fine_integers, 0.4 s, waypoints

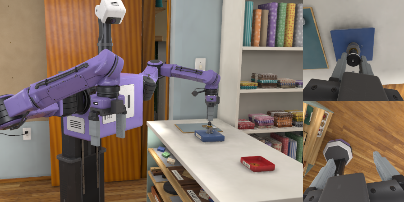R 414 -357 232, 0 0 -100, 0 -100 0, 94. L 276 548 117, 0 1 -100, 55 -83 0, 33. Base. Camera 1087 -1041 506, -59 79 -17, 80 61 1
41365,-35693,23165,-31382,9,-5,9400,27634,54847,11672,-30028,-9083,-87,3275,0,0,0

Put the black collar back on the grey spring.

41469,-35539,23167,-31398,8,11,9400,27639,54930,10567,-30687,-6622,45,2350,-2,0,0
